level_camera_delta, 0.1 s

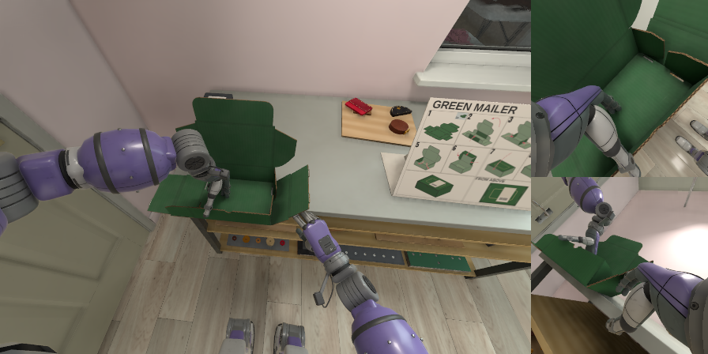R 92 570 232, -38 61 70, -30 -79 53, 54, tips 15 12 124, 23 81 125, 6 82 126, -10 40 66. L -143 543 287, -14 88 -45, -28 -47 -84, 96, tips 15 19 120, 22 -95 127, 6 -97 125, -10 -40 66. Base. Head 5 55. Camera 1383, 0 82 57, 100 0 0

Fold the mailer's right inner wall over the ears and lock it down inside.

R501470506496490498501t499500500i500501500m500500500r500500500 L497514493494500503500t500494502i501496500m501494500r500500500 E499500
